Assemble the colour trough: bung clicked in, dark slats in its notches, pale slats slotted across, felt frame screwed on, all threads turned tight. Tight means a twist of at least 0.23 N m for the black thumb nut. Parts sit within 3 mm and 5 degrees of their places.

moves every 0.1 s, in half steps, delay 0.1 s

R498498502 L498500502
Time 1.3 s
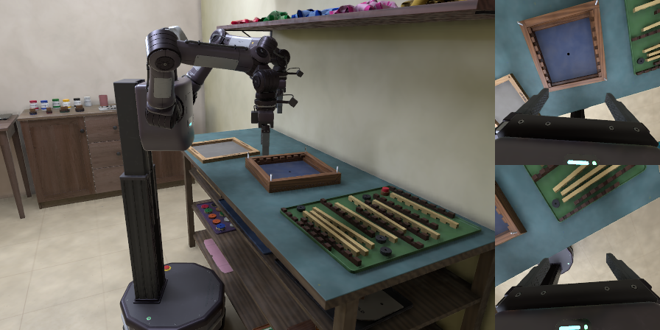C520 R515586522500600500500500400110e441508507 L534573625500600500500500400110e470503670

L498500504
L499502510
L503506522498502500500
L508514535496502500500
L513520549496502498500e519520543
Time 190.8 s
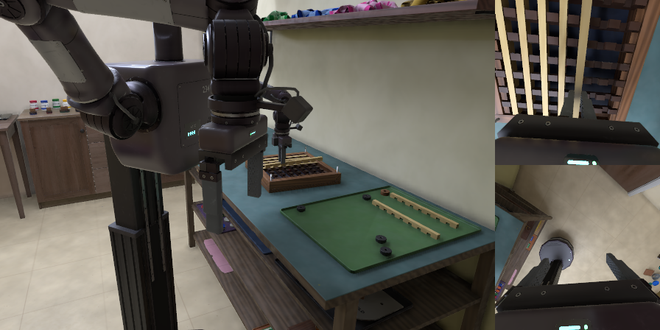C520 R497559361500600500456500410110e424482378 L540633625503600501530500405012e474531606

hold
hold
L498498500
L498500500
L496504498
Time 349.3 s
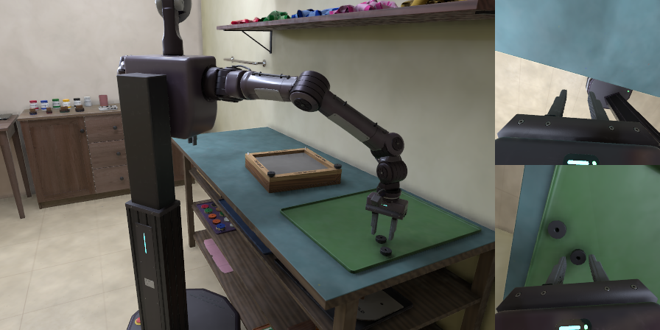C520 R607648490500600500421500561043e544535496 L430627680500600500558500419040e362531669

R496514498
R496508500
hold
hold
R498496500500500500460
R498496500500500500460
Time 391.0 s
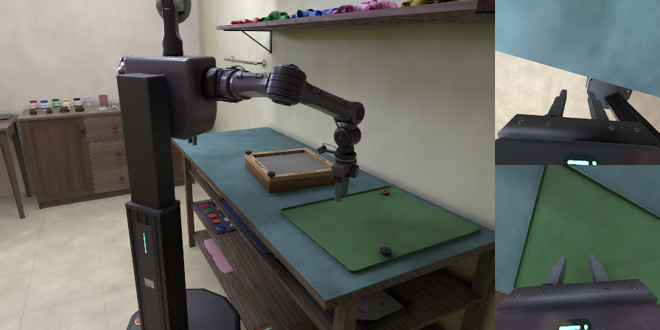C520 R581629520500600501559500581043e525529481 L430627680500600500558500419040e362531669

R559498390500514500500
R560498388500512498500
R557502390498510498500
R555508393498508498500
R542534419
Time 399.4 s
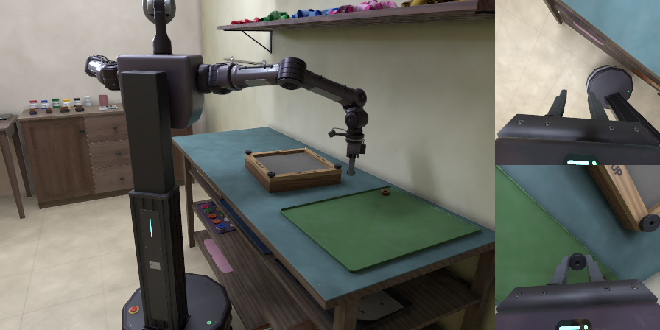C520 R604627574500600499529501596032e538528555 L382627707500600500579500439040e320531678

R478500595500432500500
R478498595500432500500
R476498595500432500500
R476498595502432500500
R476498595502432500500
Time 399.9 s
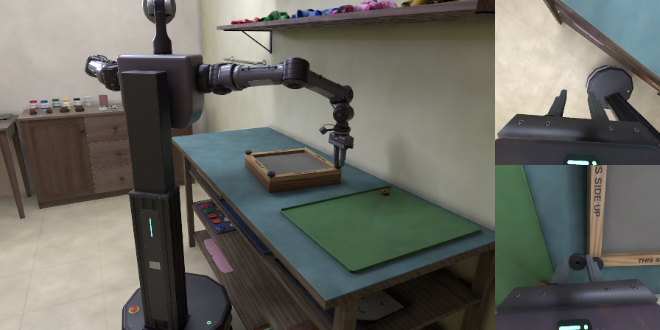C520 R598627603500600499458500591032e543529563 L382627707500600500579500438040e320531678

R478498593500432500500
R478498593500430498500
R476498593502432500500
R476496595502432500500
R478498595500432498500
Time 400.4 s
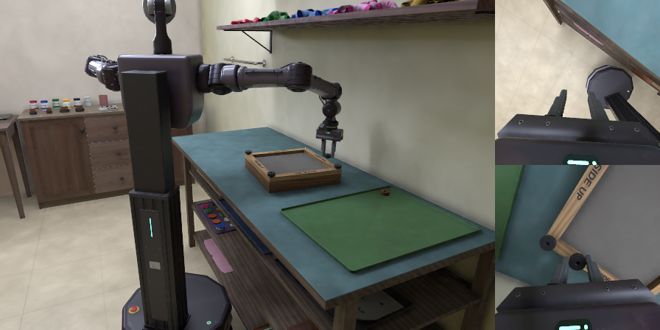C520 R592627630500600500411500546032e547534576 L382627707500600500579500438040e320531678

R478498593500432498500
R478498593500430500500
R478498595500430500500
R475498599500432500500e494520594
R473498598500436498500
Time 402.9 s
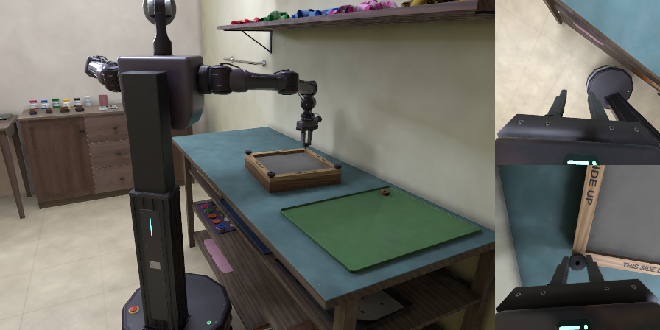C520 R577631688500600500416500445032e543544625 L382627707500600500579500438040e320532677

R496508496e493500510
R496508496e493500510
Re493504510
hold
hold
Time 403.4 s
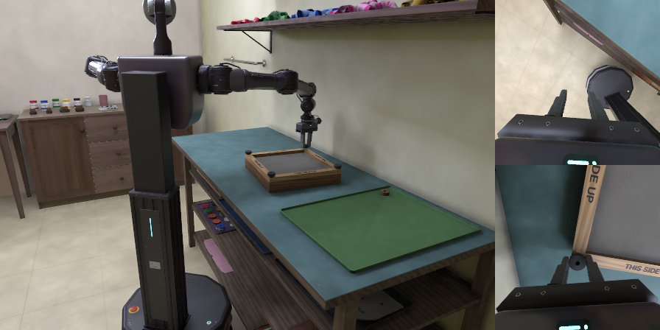C520 R577633688500600500416500445032e542543626 L382627707500600500579500438040e320531677

hold
R496498498500544500505e493498510
R496498498500590500500
R496498498500606500500
R496498498500608500500e495504508
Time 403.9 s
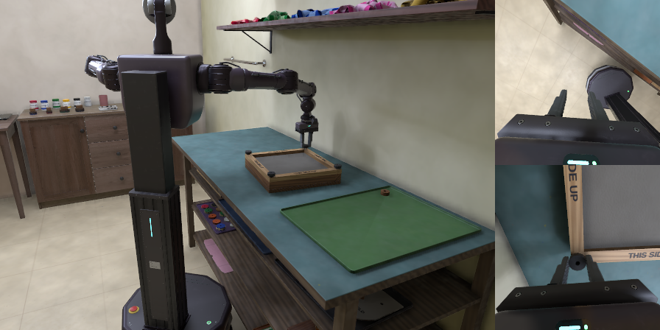C520 R577633688500600500403500476032e542543626 L382627707500600500579500438040e320531677

R496498498500608500500
R496498498500606500500e493500508
R496498498500606500500
R496498498500606500500e495500512
R496498498500606500500
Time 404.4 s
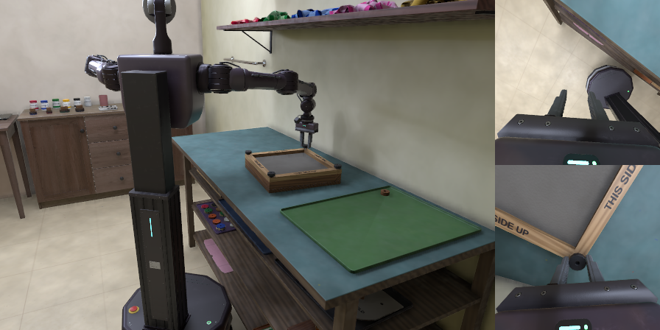C520 R577633688500600500429500570032e542544626 L382627707500600500579500438040e320531678

R496498498500608500500e495502510
R496498500500608500500
R496498500500606500500e493500512
R498498500500606500500
R498498498500608500500e493500508
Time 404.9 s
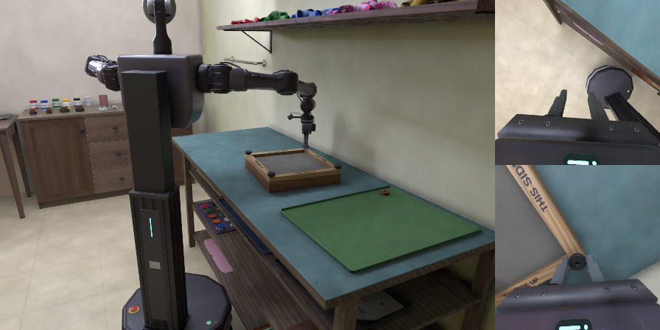C520 R577633688500600500523500597032e542544626 L382627707500600500579500438040e320531678

R498498498500608500500
R498498498500606500500e493500508
R498498498500606500500
R498498498500608500500e493502512
R498498498500608500500
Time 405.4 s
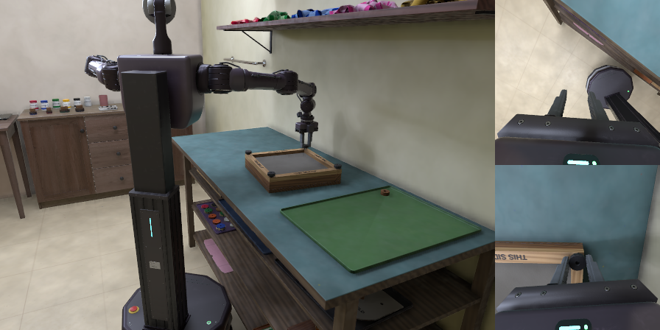C520 R577633688500600500595500531032e542544626 L382627707500600500579500438040e320531677

R498498498500606500500e493500510
R498498498500606500500
R498498498500608500500e493500510
R498498498500608500500
R498498498502606500510
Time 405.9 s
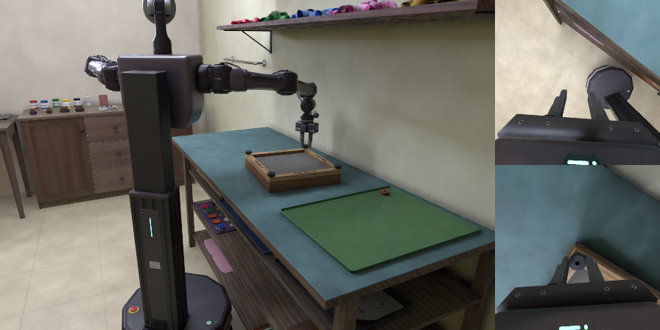C520 R577633688500600500576500435032e542544626 L382627707500600500579500438040e320531678

R498498496502606500506
R498498496500592500500
R496496498500516500500
R494494500500434500500e495486510
R494494498500398498500
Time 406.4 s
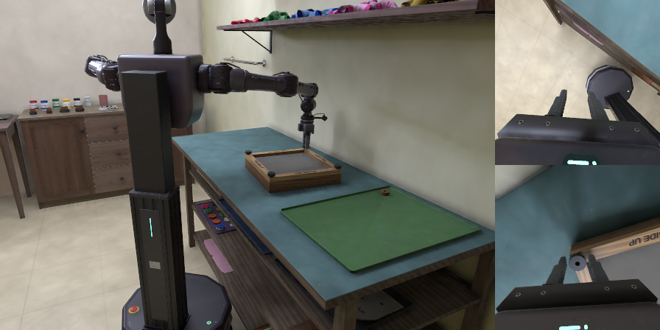C520 R577633688500600500513500401042e542546626 L382627707500600500579500438040e320531678

R496496496500392498500e498484506
R496498496500390500500
R498498498500390500500
R496498498500390500500
R496498498500392500500e495484514
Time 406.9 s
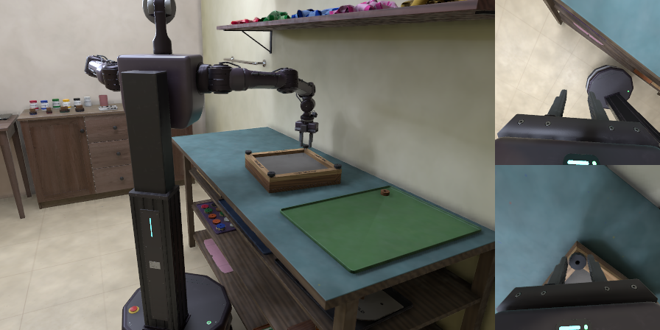C520 R577633688500600500591500459038e542542626 L382627707500600500579500438040e320531677

R496496498500392500500
R496496498500390500500
R496498496500390500500
R498498498500392498500
R498496498500392498500
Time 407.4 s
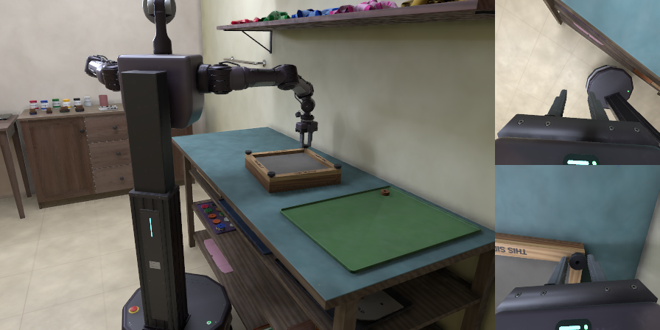C520 R577633688500600500581500559038e542538627 L382627707500600500579500438040e320531678

R498496498500390500500
R496498498500390500500
R496498498500392500500e499500508
R496498496500392500500e498508506 Le504502504
R498496496500392500500
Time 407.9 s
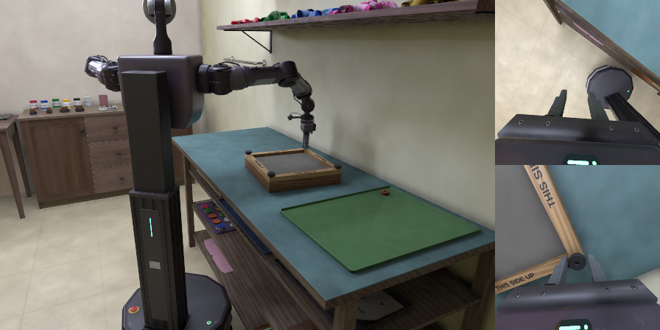C520 R577633688500600500490500599038e542535627 L382627707500600500579500438040e320532677

R498498498502392500500e495502508
R498500498502390500500
R498496496500390498500e496502506
R496496498500390498500
R496498496500392500500e495508508
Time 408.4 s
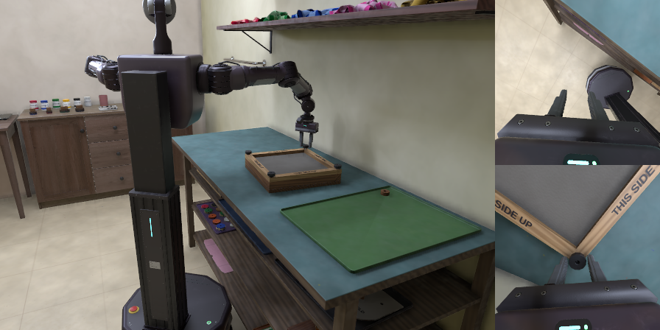C520 R577633688500600500409500541038e542535627 L382627707500600500579500438040e320531677

R498496498500392500490
R498498496500392500500e495504510
R496496500500398500500
R496498496500438500500
R496498498500478500500
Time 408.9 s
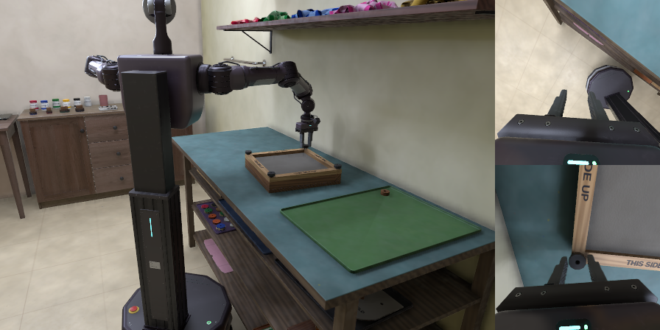C520 R577633688500600500417500444038e542535627 L382627707500600500579500438040e320531677

hold
hold
R496498498500502500494
hold
hold
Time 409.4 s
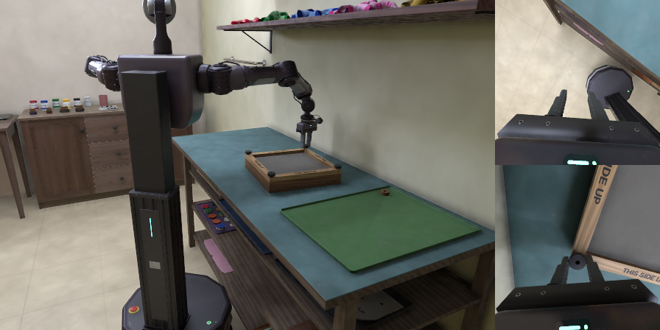C520 R577633688500600500423500437033e542534628 L382627707500600500579500438040e320531677

R496498498500546500500
R496498498500592500500
R496498498500608500500
R496498498500610500500
R496498498500610500500
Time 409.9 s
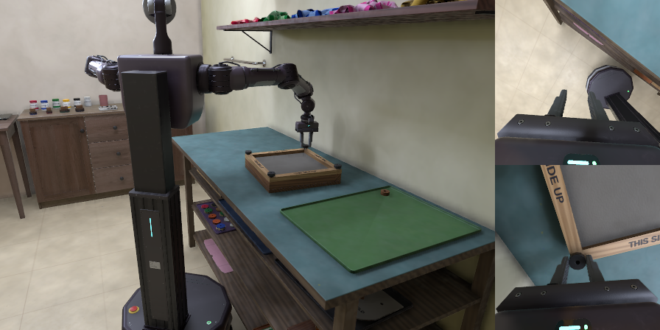C520 R577633688500600500401500487032e542537627 L382627707500600500579500438040e320531677

R496498498500608500500
R496498498500608500500
R496498498500610500500
R496498498500610500500
R496498498500608500500
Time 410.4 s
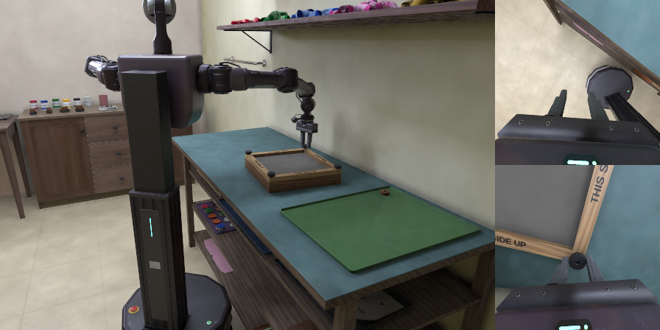C520 R577633688500600500447500585032e542541626 L382627707500600500579500438040e320531677

R496498498500608500500
R496498498500610500500
R496498498500610500500e493500510
R496498498500608500500
R496498498500608500500e495502512
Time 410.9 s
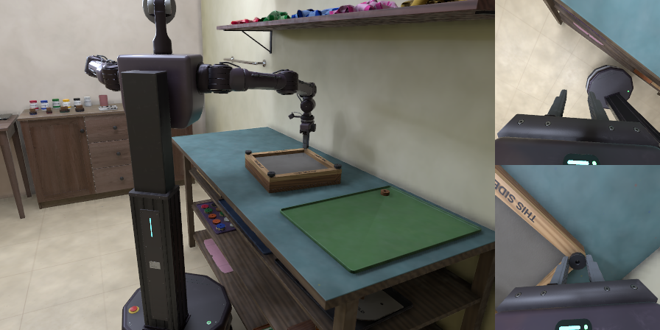C520 R577633688500600500547500588032e542543626 L382627707500600500579500438040e320531678

R496498498500610500500
R496498498500610500500e493502508
R496498498502608500500
R496498498502608500500e497500508
R496498498500610500500
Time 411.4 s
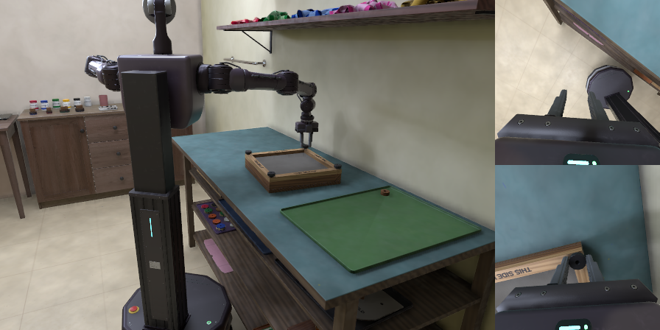C520 R577633688500600500600500504033e542544625 L382627707500600500579500438040e320531678

R496498498500610500500e495500514
R496498498502608500510
R496498498502608500505e498504506
R498498498500594502500
R496498498500520500500e495494512
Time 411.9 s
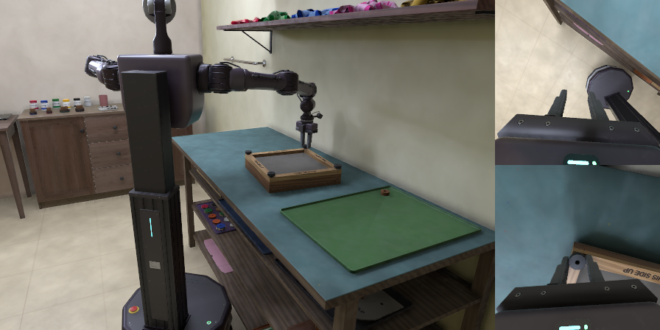C520 R577633688500600500555500416037e542544625 L382627707500600500579500438040e320531678

R496498498500438500500
R498494496500402500500
R498496498502396500500
R496498498502394500500
R496498496500396498500
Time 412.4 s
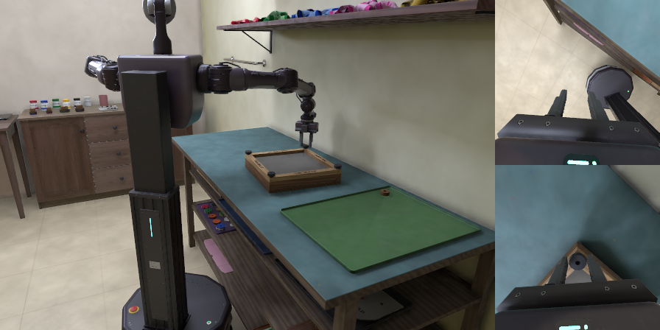C520 R577633688500600500594500465038e542542626 L382627707500600500579500438040e320531677

R498496498500396498500e495486512
R498498498500396500500
R496496498500394500500
R496498498500396498500
R496498498500396498500
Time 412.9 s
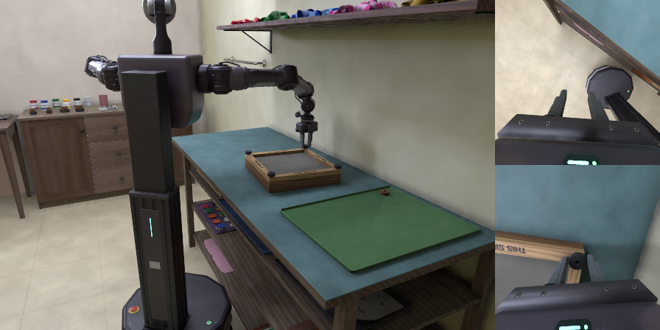C520 R577633688500600500580500561038e542538626 L382627707500600500579500438040e320531677

R496496498500396500500
R496496498500396500500
R498498498500396498500
R498498496500396498500e495498508
R498496498500396500500e495508510
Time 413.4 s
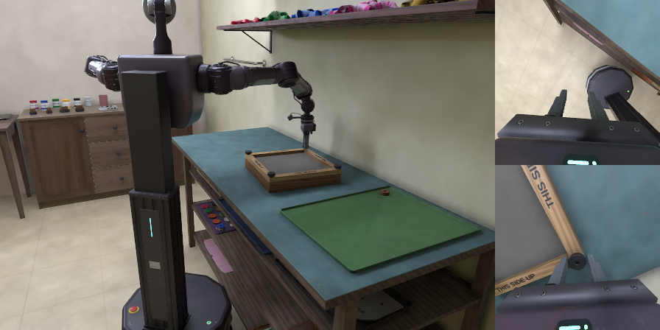C520 R577633688500600500502500600038e542535627 L382627707500600500579500438040e320531677

R498498496500396500500
R496498498500396500500e495504510
R496496498500396500500
R498498496500396500500e495504510
R498498498500394500500
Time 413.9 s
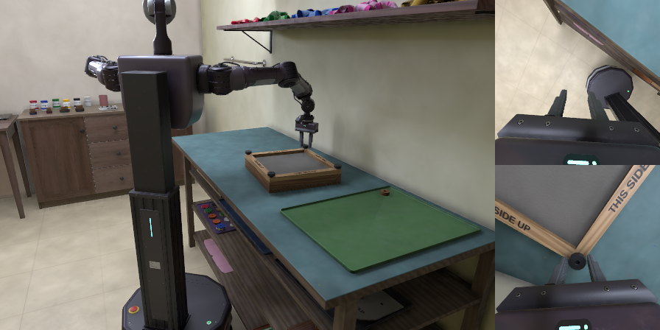C520 R577633688500600500417500556038e542535627 L382627707500600500579500438040e320531677

R496498496500394500500e497508508
R496496498502396500500
R498498496500398500491e499504508
R498496498500396498500 Le506496504
R496496498500402498500e495494510
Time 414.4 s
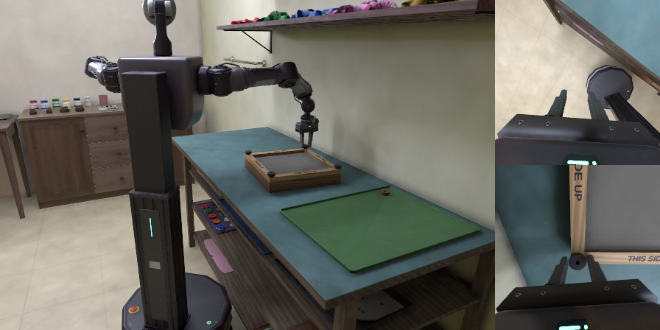C520 R577633688500600500413500451038e542536627 L382627707500600500579500438040e319532677

R496498500500440500500
R496502498500480500500
R496502498500496500500
R496502498500500502494
hold
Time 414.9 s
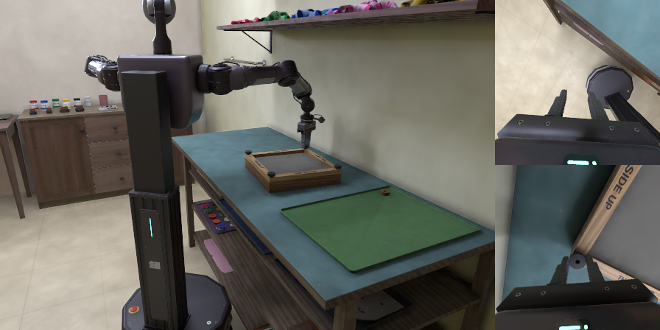C520 R577633688500600500437500423032e542534627 L382627707500600500579500438040e320531678

hold
R496502498500548500500
R496502498500594500500
R496502498500610500500
R496502498500612500500
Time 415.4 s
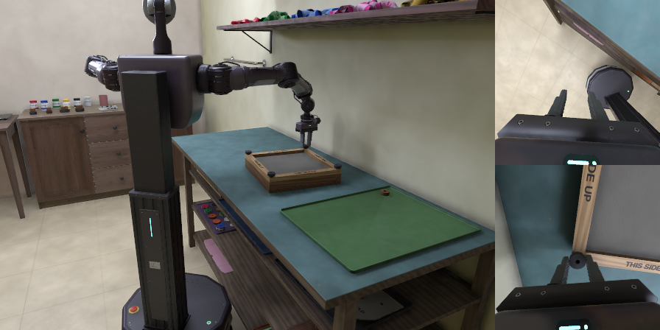C520 R577633688500600500410500457032e542536627 L382627707500600500579500438040e320531678

R496502498502612500500
R496502498502612500500
R496502498500612502500
R496502498500612502500
R496502498500612500500
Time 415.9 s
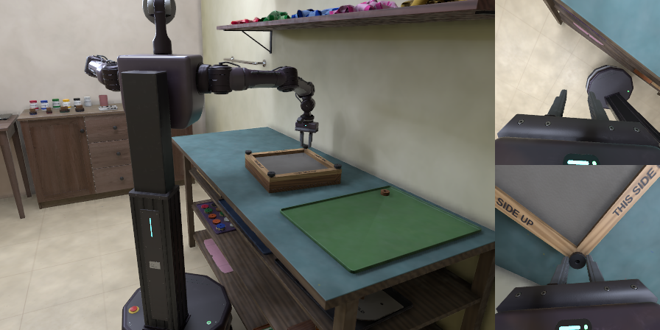C520 R577633688500600500418500557032e542540626 L382627707500600500579500438040e320531678

R496502498500612500500
R496502498502612500500
R496502498502612500500
R496502498500612500500e493506510
R496502498500612500500
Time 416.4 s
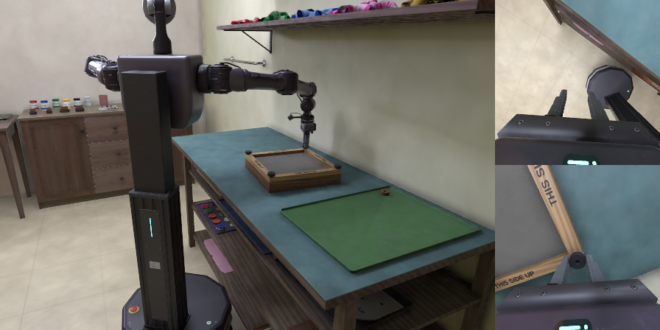C520 R577633688500600500498500600032e542544626 L382627707500600500579500438040e320531678

R496502498500610500500e493504508
R496502498502612500500e498500506
R496502498502612500500
R496502498500612500500e493502508
R496502498500610500500
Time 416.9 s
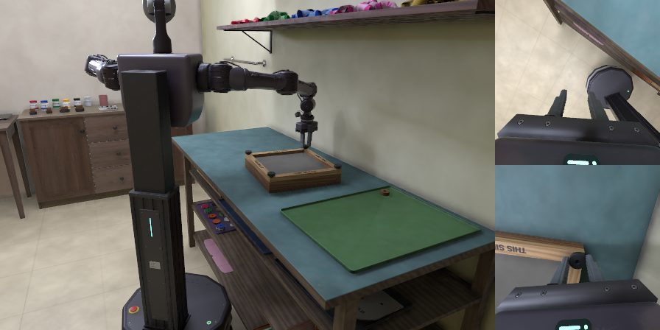C520 R577633688500600500585500552032e542544625 L382627707500600500579500438040e320530678

R496502498500610500500e495502512
R496502498500610500500
R496502498502610500500e497502508
R496502498502610500500 L498500498
R498502498502610502510
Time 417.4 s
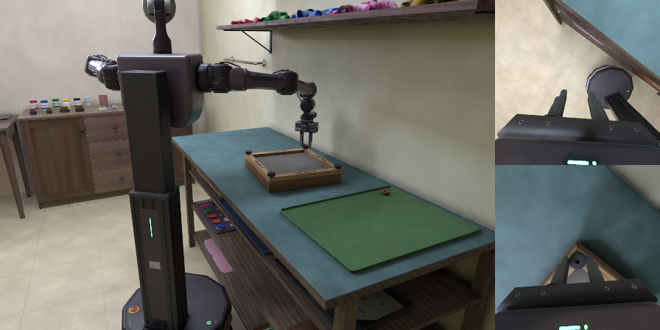C520 R577633688501600500582499443032e542544626 L382627707500600500579500438040e320531678

R498502498500610502506e493508512
R498502498500596500500
R498500498500518500500
R498500498500436500500
R496500498502398500500
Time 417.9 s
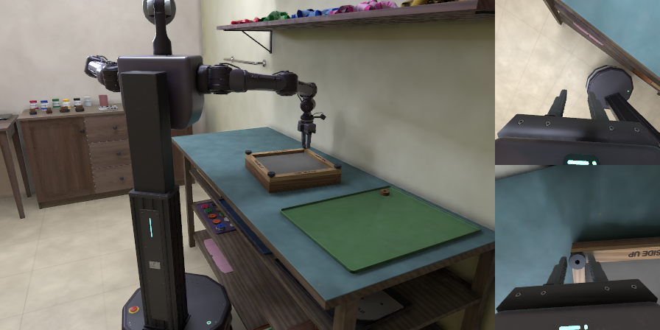C520 R577633688500600500540500408039e542545626 L382627707500600500579500438040e320531677

R496498498502392500500
R496496496500390498500
R496496496500390498500e497484512
R498498498500392500500
R496496500500392500500
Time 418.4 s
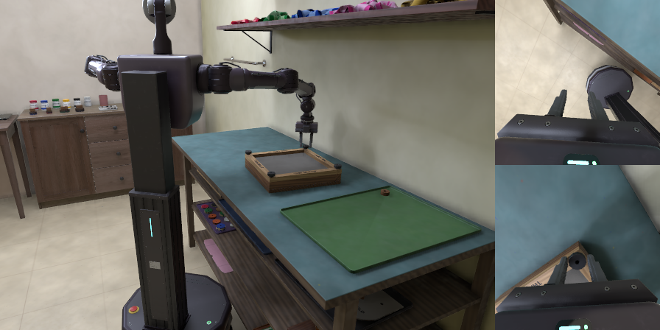C520 R577633688500600500599500488038e542542625 L382627707500600500579500439040e320531677

R496498498500390498500
R496498496500390500500
R498496496500392500500
R498496498500392498500e493484512
R496498498500390498500
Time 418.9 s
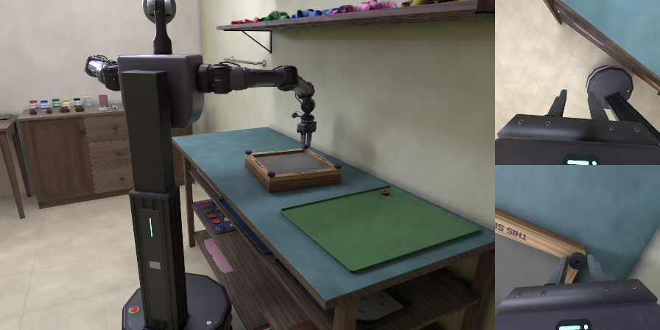C520 R577633688500600500569500573038e542539626 L382627707500600500579500438040e320531678

R496498498500392500500
R496498498500392500500
R498496498500390500500e493500512
R498498498500390500500
R496498498500392500500e499504508
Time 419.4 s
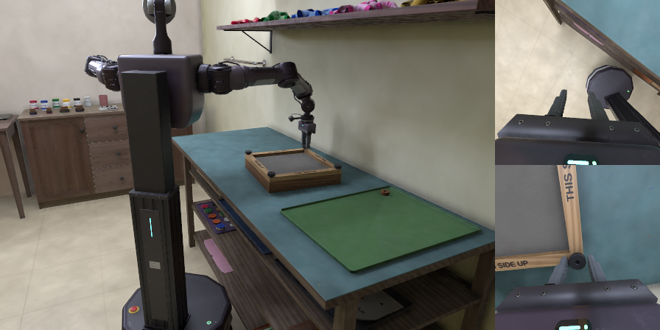C520 R577634688500600500461500592038e542536627 L382627707500600500579500438040e320531677

R496496498502392498500 Le504502504
R498496496500392498500e498506506
R498496498500392500500
R498504494498392500500e495514510
R498496500502390500500 Le508496505
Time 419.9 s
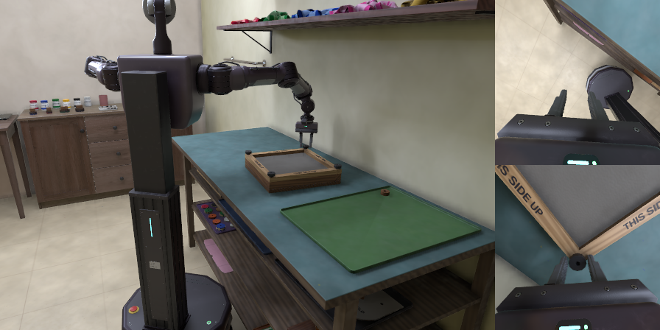C520 R577634688500600500401500514038e542535627 L382627707500600500579500438040e320532677

R496496496500390500490e497502508
R496494498500392500500
R496500496500398500500
R498496500500436500500
hold
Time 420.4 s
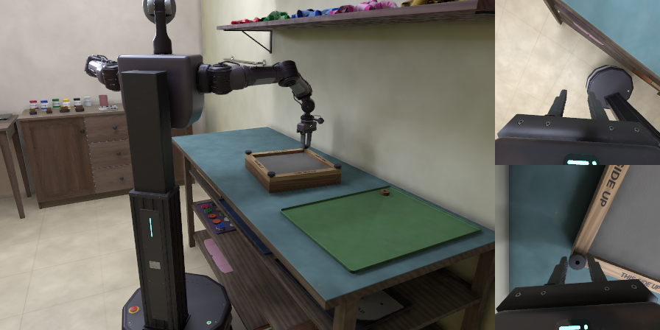C520 R577633688500600500434500425038e542534627 L382627707500600500579500438040e320531677

R496498498
hold
R496498498500500500494
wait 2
R496498498500546500500
R496498498500592500500
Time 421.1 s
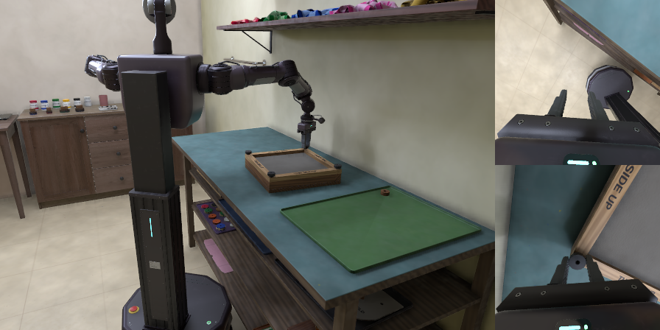C520 R577633688500600500436500423032e541534628 L382627707500600500579500438040e320531678

R496498498500608500500
R496498498500608500500
R496498498500608500500
R496498498502608500500
R496498498502610500500
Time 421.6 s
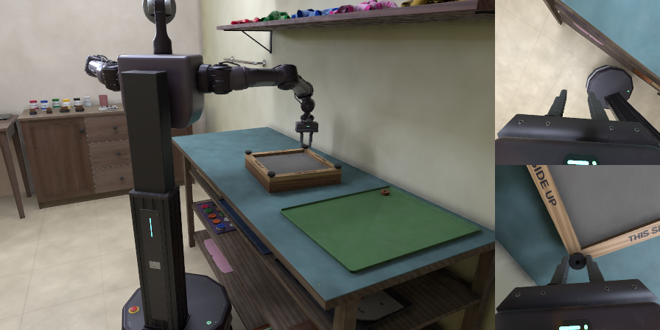C520 R577633688500600500400500509032e542538627 L382627707500600500579500438040e320531678

R496498498500610500500
R496498498500608500500
R496498498500608500500
R496498498500608500500
R496498498500608500500
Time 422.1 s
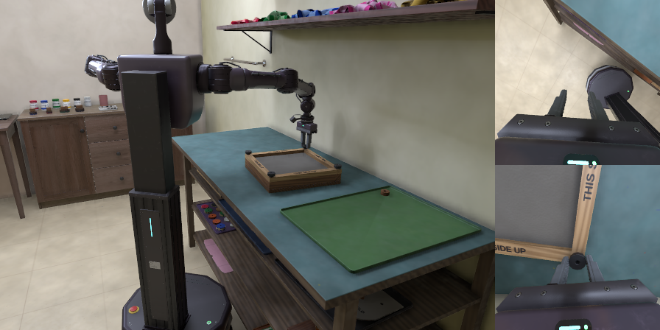C520 R577634688500600500458500591032e542542626 L382627707500600500579500438040e320531677

R496498498500608500500
R496498498502608500500e497502508
R496498498502610500500
R496498498500610500500e493500510
R496498498500608500500
